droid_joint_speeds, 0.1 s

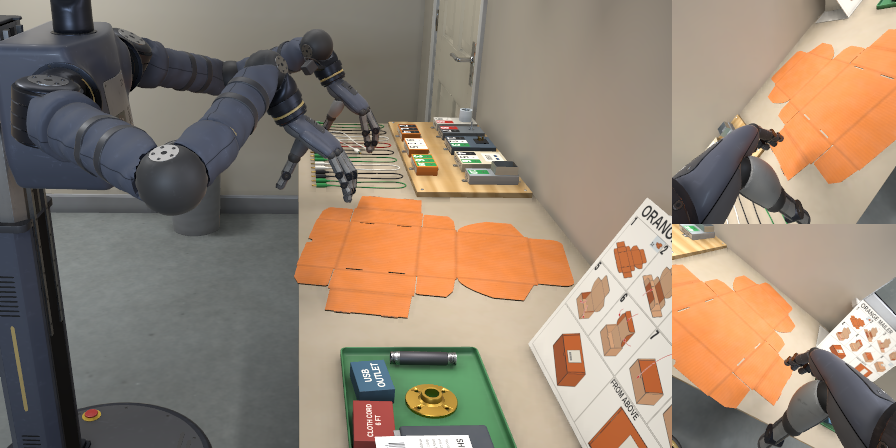R joints 82 46 -68 120 63 -96 68, 498 -154 1041, -11 0 -99, 99 0 -11, 96, tips 15 -12 123, 21 106 124, 4 106 125, -13 107 122, -28 104 102. L joints 61 50 -46 105 63 -88 25, 559 248 1005, -13 3 -99, -95 28 13, 96, tips 15 12 123, 21 -106 124, 4 -106 125, -13 -107 122, -28 -104 102. Torso joints 685. Base. Camera 524 -1392 1505, 1 92 -40, 100 0 3

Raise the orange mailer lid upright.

[-0.35, -0.04, 0.11, -0.02, -0.23, 0.01, -0.06, 0.00, 0.000, 0.000, 0.000, 0.000, 0.000, 0.000, 0.000, 0.000, 0.000, 0.000, 0.000, 0.000, 0.000, 0.000, 0.000, 0.00, 0.00, 0.00, 0.00, 0.00, 0.00, 0.00, 0.00, 0.000, 0.000, 0.000, 0.000, 0.000, 0.000, 0.000, 0.000, 0.000, 0.000, 0.000, 0.000, 0.000, 0.000, 0.000, 0.001, 0.000, 0.000, 0.00]
